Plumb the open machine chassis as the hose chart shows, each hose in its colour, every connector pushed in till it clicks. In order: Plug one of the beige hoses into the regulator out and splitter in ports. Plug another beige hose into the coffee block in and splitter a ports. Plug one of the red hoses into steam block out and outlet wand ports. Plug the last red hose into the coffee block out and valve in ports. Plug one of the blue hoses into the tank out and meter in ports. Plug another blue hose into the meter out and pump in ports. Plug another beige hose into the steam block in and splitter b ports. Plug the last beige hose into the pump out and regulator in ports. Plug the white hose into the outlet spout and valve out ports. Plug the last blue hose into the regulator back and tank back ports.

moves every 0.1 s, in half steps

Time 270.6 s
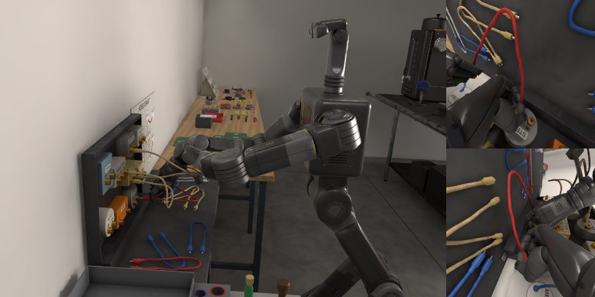C517 R445653624428569502497500400000t517537606i520555608m507545563r489543556l478542551e547626679 L439652582427553456499435424000t518463606i520444608m507455563r490457556l478458551e511596521

L493498500
L494500498
L495500496
L494500495t500492496i500509495
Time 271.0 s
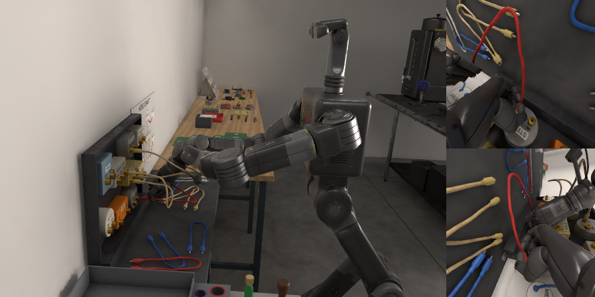C517 R445653624428569502497500400000t517537606i520555608m507545563r489543556l478542551e547626679 L438652583427553457498435424000t518463606i520444608m507455563r490457556l478458551e511596522

L494502495t501490495i501510494
L495504494t501488493i502512493
Lt500487492i502513492
Lt501486492i502514491
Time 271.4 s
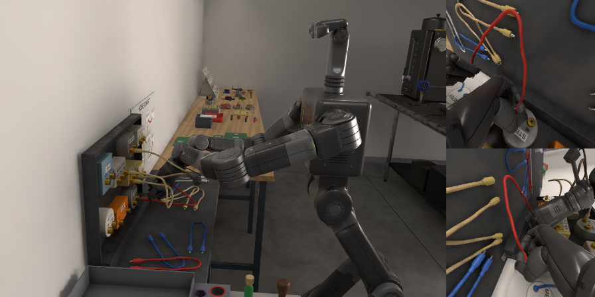C517 R445653624428569502497500400000t517537606i520555608m507545563r489543556l478542551e547626679 L438653582427553457498435424000t519463606i519444608m507455563r490457556l478458551e511597522

Lt501485491i503515491
hold
hold
L486496492t501481488i504518488e498492503
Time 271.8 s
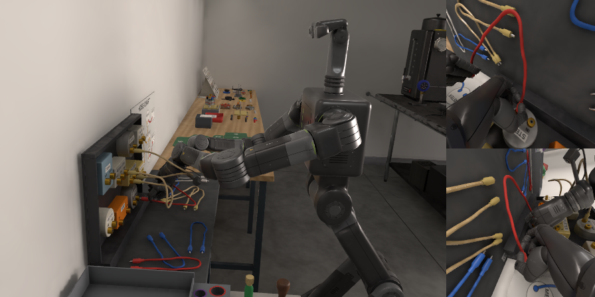C517 R445653624428569502497500400000t517537606i520555608m507545563r489543556l478542551e547626679 L438653582427553457498435424000t519463606i519444608m507455563r490457556l478458551e511597522

L475496487t501480487i504519487e495488506
L466494485
L460494483
L462492484
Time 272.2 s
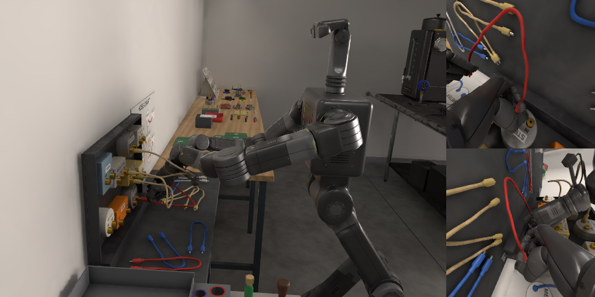C517 R446653624428569502497500400000t517537606i520555608m507545563r489543556l478542551e547626679 L437654582427554457497435424000t521463605i520444606m507455563r490457556l478458551e510596523

hold
L477488488
L488488493
L489490492
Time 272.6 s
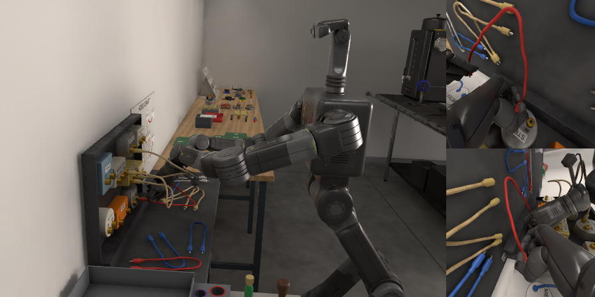C517 R445653624428569502497500400000t517537606i520555608m507545563r489543556l478542551e547626679 L437654582427553457497435424000t521463606i520444606m507455563r490457556l478458551e511596523

hold
R501498498 L487492490
hold
hold
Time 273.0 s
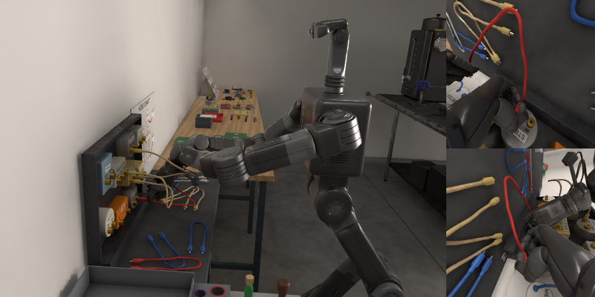C517 R445653624428569502497500400000t517537606i520555608m507545563r489543556l478542551e547626679 L437654582427553457497435424000t521462606i519444606m507455563r490457556l478458551e510596523

L492494494
L498496496
L501494496
L500490493500498503500
